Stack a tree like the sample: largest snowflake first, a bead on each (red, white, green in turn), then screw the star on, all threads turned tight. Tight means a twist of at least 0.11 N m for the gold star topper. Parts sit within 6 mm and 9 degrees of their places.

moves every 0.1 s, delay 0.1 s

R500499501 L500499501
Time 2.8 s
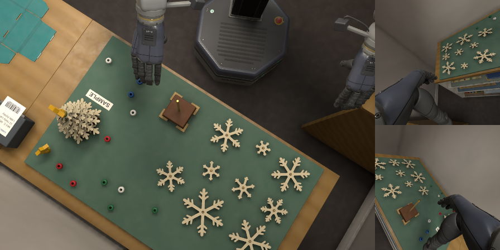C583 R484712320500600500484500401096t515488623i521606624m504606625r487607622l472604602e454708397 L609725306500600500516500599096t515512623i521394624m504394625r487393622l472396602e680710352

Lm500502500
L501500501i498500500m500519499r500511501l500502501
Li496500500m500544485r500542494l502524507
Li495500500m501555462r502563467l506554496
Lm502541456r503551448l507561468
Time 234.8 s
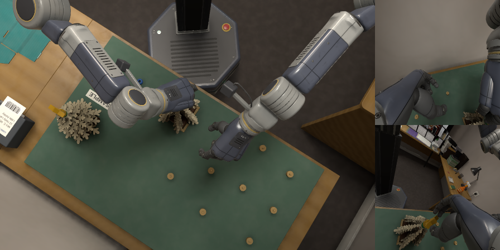C583 R496722297500600500583500555029t515525624i524568625m506568626r490540566l479539559e425673336 L515710267459590514541504591031t515484625i515422626m506456574r490460566l479461560e604660338

R501499502500452500500e538478473
R500499502500470500500
hold
hold
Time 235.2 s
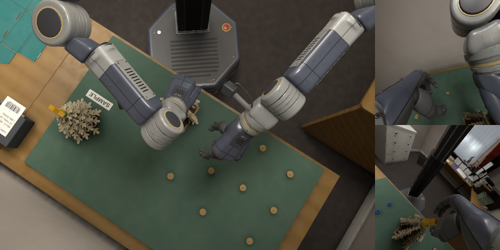C583 R497721297501600500533500594029t515525624i524568625m506568626r490540566l479539559e439665325 L516710267459590514541504591031t515484625i515422626m506456574r490460566l479461560e605660338

R499500501
hold
R500500501500497500500
R500500502500482500500
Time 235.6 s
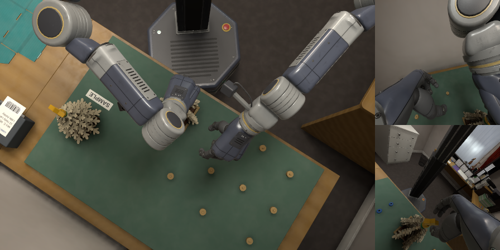C583 R496721297501600500532500595029t515525624i524568625m506568626r490540566l479539559e439665325 L515710267459590514541504591031t515484625i515422626m506456574r490460566l479461560e605660338

R500501502499470500500
R501507501499478500500
R501514501500492500500t500504500i500497500m500495500
R499512502t500505500i500496500m500494500
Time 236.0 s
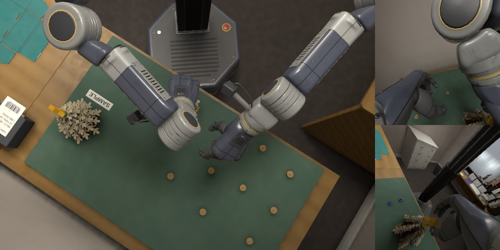C583 R497723297501600500502500600029t515525624i524568625m506568626r490540566l479539559e446663322 L515710267459590514541504591031t515484625i515422626m506456574r490460566l479461560e605660338

R498505502500504500500i500496500e501499499
R499501501500522500500t500504500i500496500m500494499
R499500501499540500500t500504500i500496500m500494500
R499500501500549500500t500504500i500496500m500495500e464518520
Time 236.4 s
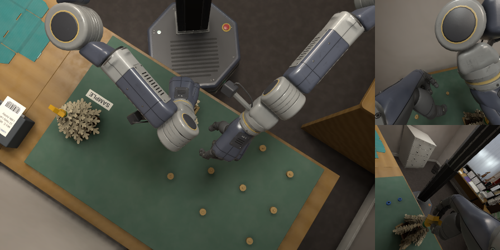C583 R497726297501600500515500599018t515530624i524564625m506562625r490540566l479539559e444665323 L515710267459590514541504591031t515484625i515422626m506456574r490460566l479461560e605660338

R499499501500550500500t500499500i500495500m500501500
R498500501500550500500i500495500m500501499
R498500501500551500500i500495500e465521535
R499499501500551500500i500495500
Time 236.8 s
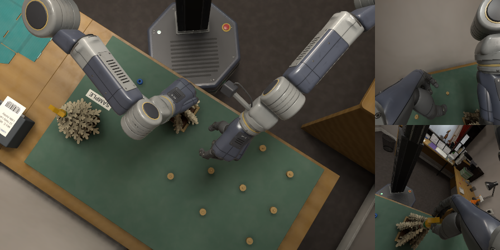C583 R496727297500600500578500562015t514530625i524558625m506562626r490540566l479539559e428674335 L515710267459590514541504591031t515484625i515422626m506456574r490460566l479461560e604660338

R499499502499550500500i500495500
R500500502499550500500t501502500i500497500e482520538
R500500502500551500500t502512497i498496498m500494498r500500499l500501499
R500500502500550500500t503522493i497492496m499489495r500500497l501501498
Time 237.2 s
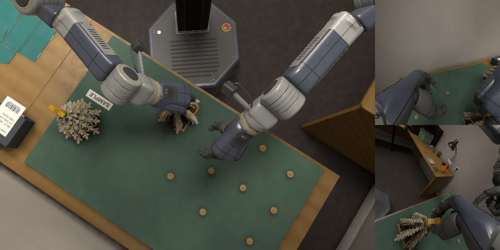C583 R496727297499600499599501490013t514529624i524553626m506562626r490540566l479539559e417683352 L515710267459590514541504591031t515484625i515422626m506456574r490460566l479461560e604660338

R500500501500550500500t504528489i497489494m499486493l501501497
R500499501500551500500t503526490i497487494m499487494r500500497
R500498501500551500500i497486494r500500497l500500498
R500498501499551500500r500500497l500500498
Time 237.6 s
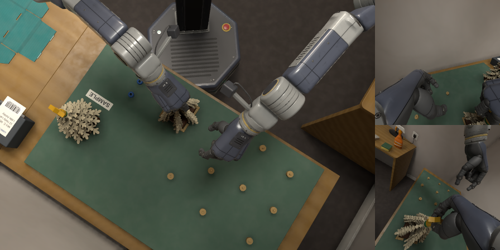C583 R496727297500600500565500424008t515534624i524553625m506560625r490540563l479540556e420694365 L515710267459590514541504591031t515484625i515422626m506456574r490460566l479461560e604660338

R500499502499551501500r500500497l500500498
R499499502500551501500r500500497l500501498e538511486
R499499502501548501500t502520493i497489495m500491496
R500499502500530501500t500507498i499496499m500497499r500500501l500500501
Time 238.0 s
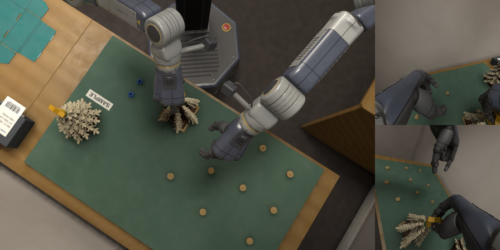C583 R496726298501600500494500400008t515534624i524553625m506559625r490540559l479540554e437703367 L515710267459590514541504591031t515484625i515422626m506456574r490460566l479461560e604660338

R500497502t500499500i500501500m500501500
R498490501t500498500i500502500m499502500
R499483502500496501500t500497500i500503500m500503500
R500488502501478501500t501496500i500504500m500504500e485495500
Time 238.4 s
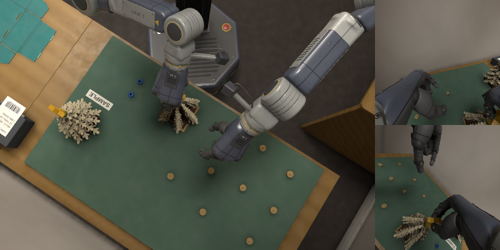C583 R496725297500600500468500405012t514531624i524555626m506561625r491540560l478540555e442703362 L515710267459590514541504591031t515484625i515422626m506456574r490460566l479461560e604660338

R500497501501459500500t501494500i501514499m500507500r500500502l500500502e471496514
R499500500500450500500i500514499m500505500r500501503l501499503
R499499501500448500500r500501503
R499500501500448500500t500499500i500502500r499501503l500499502e463478495
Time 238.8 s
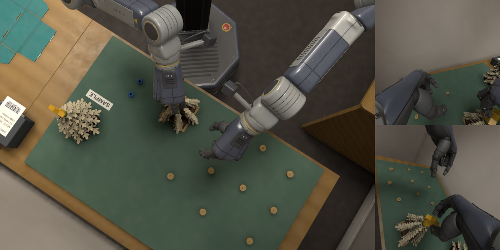C583 R496722297499600500519500402026t515526624i524567625m506568625r491540562l478540556e432701366 L515710267459590514541504591031t515484625i515422626m506456574r490460566l479461560e604660338

R500500500500448499500i500498500r499500502l500500502
R500500500501448499500r500500502
R500499500501449499500
R501499500500448499500
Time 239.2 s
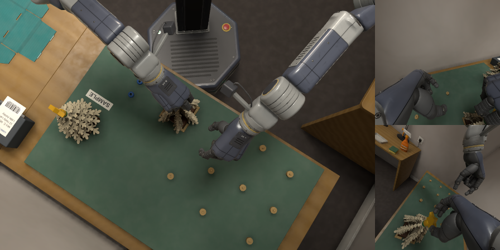C583 R496722297499600500583501444029t515525624i524569625m506568625r490541565l479539559e418690360 L515710267459590514541504591031t515484625i515422626m506456574r490460566l479461560e604660338

R501499501500448499500
R502499501500448499500r500499501
R502499501500448499500
R502499501500449500500
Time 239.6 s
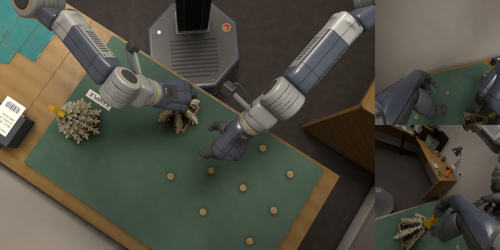C583 R496722297500600500598501519029t515525624i524569625m506568625r490541566l479539559e420679345 L515710267459590514541504591031t515484625i515422626m506456574r490460566l479461560e604660338

R501499501500449500500e534474462
R501499502500448500500
R501499502500452500500
R501499502500471500500
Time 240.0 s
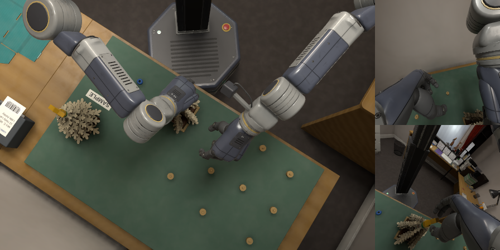C583 R496722297500600500556500583029t515525624i524569625m506568625r490540566l479539559e434669329 L515710267459590514541504591031t515484625i515422626m506456574r490460566l479461560e604660338

R500499502500490500500
hold
hold
hold
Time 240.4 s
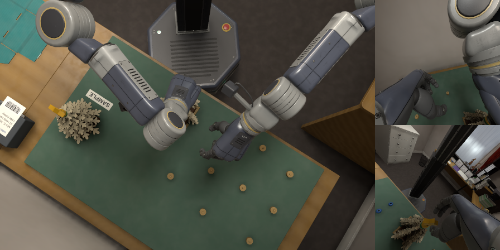C583 R497722297501600500532500595029t515525624i524569625m506568625r490540566l479539559e440666325 L516710267459590514541504591031t515484625i515422626m506456574r490460566l479461560e605660338

hold
R500500500
hold
hold
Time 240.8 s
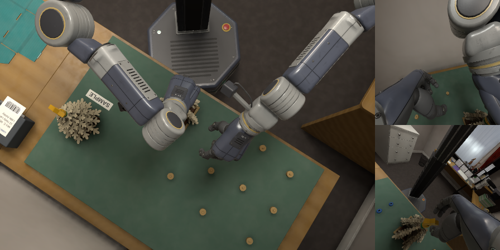C583 R496722297500600500532500595029t515525624i524569625m506568625r490540566l479539559e440666325 L515710267459590514541504591031t515484625i515422626m506456574r490460566l479461560e604660338

hold
R500500502499483500500e513490492
R500501502500468500500
R501507501500476500500
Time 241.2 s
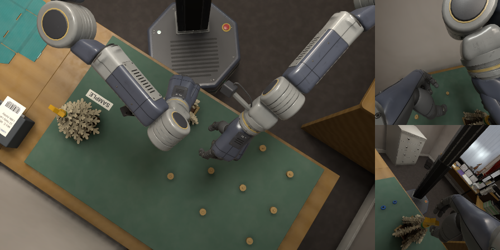C583 R496722297501600500515500599029t515525624i524569625m506568625r490540566l479539559e442665324 L515710267459590514541504591031t515484625i515422626m506456574r490460566l479461560e605660338

R501514501t500503500i500498500m500496500
R499512502t500504500i500497500m500495500
R498505502500504500500t500504500m500495500
R499501502500521500500t500504500i500497500m500495500
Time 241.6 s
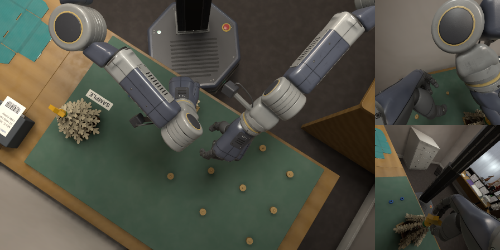C583 R497727297500600500502500600023t515528624i524567625m506564625r490540566l479539559e447664323 L516710267459590514541504591031t515484625i515422626m506456574r490460566l479461560e605660338

R500500501500540500500t500504500i500497500m500495500e472513514
R499500501500549500500m500495500
R498499501500550500500t500503500i500497501m500500499e462519526
R498499501499551500500t500499500i500497500m500500499
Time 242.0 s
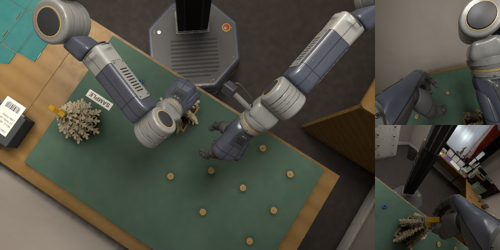C583 R497727297500600500558500582016t515531624i524563625m506560626r490540566l479539559e436670328 L515710267459590514541504591031t515484625i515422626m506456574r490460566l479461560e605660338

R499500501499551500500i500496500e466522535
R499500501500550500500i500495500m500499500
R499499502500550500500
R499499502500551500500i500495500m500499500e483521539
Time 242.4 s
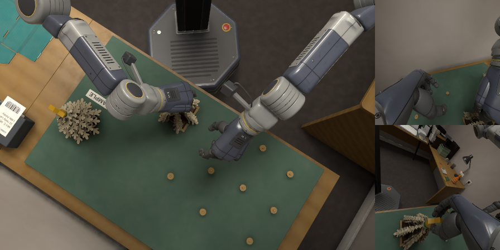C583 R496727297499600500598501519016t514529624i524559625m507563626r490540566l479539559e422680344 L515710267459590514541504591031t515484625i515422626m506456574r490460566l479461560e605660338

R500500502500550500500i500495500
R500500501500550500500i500495500
R500500501500551500500t501505499i499498499m500497499
R500499501500551500500t502516495i498494497m499492496r500500498l500500498
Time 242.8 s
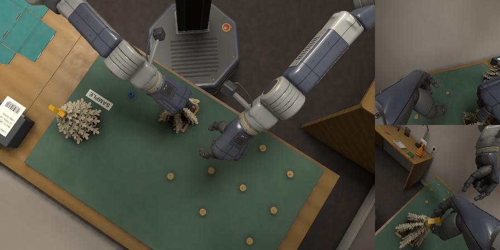C583 R496727297499600500584501445014t515529624i524553626m507563626r490540566l479539559e418689360 L515710267459590514541504591031t515484625i515422626m506456574r490460566l479461560e604660338

R500499502499550500500t503526491i497490495m499487494r500500497
R500500502499551501500t503527489i497488494m499486493r500500497l501500497
R500499502500551501500i497487494m499487495r500500497
R499499502500551501500t503525490i497486494r500500497l501501498e535508485
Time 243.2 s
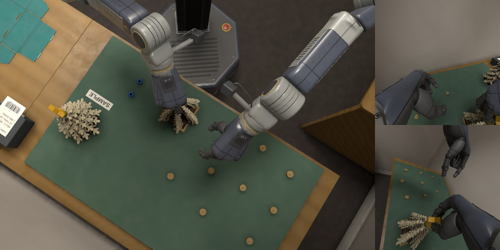C583 R496727297500600500522500403008t515534623i523554625m506559624r490540563l479539557e430702370 L515710267459590514541504591031t515484625i515422626m506456574r490460566l479461560e604660338

R499500502500547501500t502519493i498489495m500491496r500500498l500500498
R500499501500530501500t501507498i500496498m500497498r500500501l500500501
R500497501t500499500i501501500m500502500
R499490502t500498500i500502500m500503500
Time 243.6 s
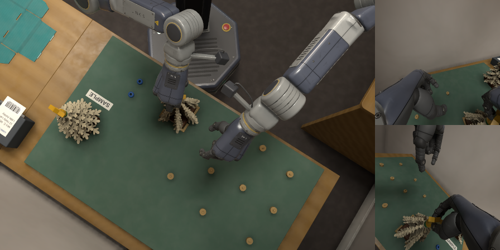C583 R496727297500600500468500405009t515533624i522554625m506559625r491540562l479539556e443704364 L515710267459590514541504591031t515484625i515422626m506456574r490460566l479461560e604660338

R499483502500496500500t500497500i500503500m500504500
R499488502501478500500t500496500i500504500m500504500e485497502
R499496501501459501500t500495500i500512500m500505500r500500502l500500501e473498515
R499500501500450500500i501513499m500504500l500500502e468495517
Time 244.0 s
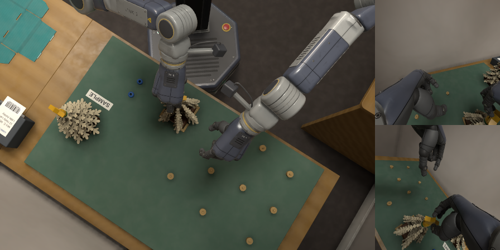C583 R496722297499600501490501400018t514529624i523560625m506564625r491540563l479539557e440703363 L515710267459590514541504591031t515484625i515422626m506456574r490460566l479461560e604660338

R499500501500448500500t501497500m500503500
R499500501500448500500i501502500r500500501l500500502
R500500500500448499500
R501500500500448499500i500498501
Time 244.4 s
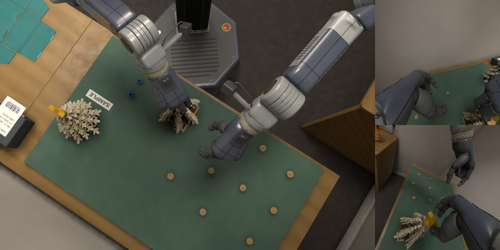C583 R496722298498600500563501422028t515526624i524570625m506568625r491540565l479539559e426698367 L515710267459590514541504591031t515484625i515422626m506456574r490460566l479461560e604660338

R501499500500448499500
R501499500501448499500
R501498500501449499500
R502498501500449499500
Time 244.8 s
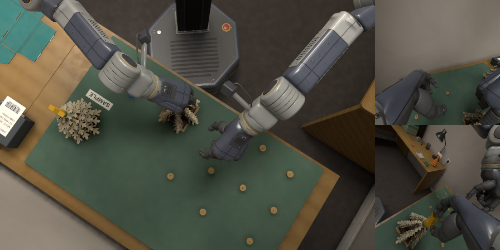C583 R496722297499600500599501490028t515525624i524569626m506568625r491540565l479539559e418686354 L515710267459590514541504591031t515484625i515422626m506456574r490460566l479461560e604660338

R502499501500448499500
R502499502500448500500e528473458
R502499502500448500500
R501499501500449500500
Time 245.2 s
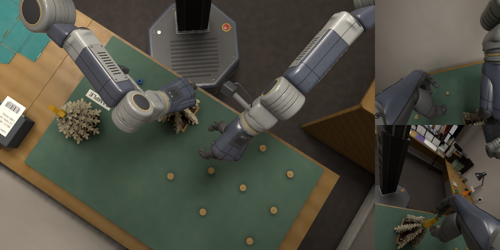C583 R496722297500600500577500563028t515525624i524569626m506568625r491540565l479539559e426675337 L515710267459590514541504591031t515484625i515422626m506456574r490460566l479461560e604660338

R501499501500453500500e537477473
R500499502500470500500
hold
hold
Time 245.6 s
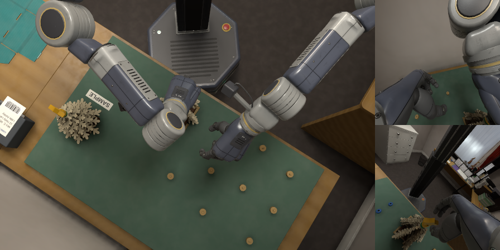C583 R497722297500600500532500595028t515525624i524569626m506568625r491540565l479539559e440667325 L516710267459590514541504591031t515484625i515422626m506456574r490460566l479461560e605660338

hold
hold
hold
R501500501500484500500
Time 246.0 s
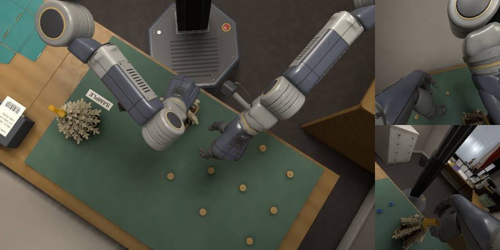C583 R496722297500600500532500595028t515525624i524569626m506568625r491540565l479539559e440667325 L515710267459590514541504591031t515484625i515422626m506456574r490460566l479461560e605660338

R501501502500471500500
R501507502500479500500
R500514501t500502501i500495500m500497501
R500512502t500503501m500496501
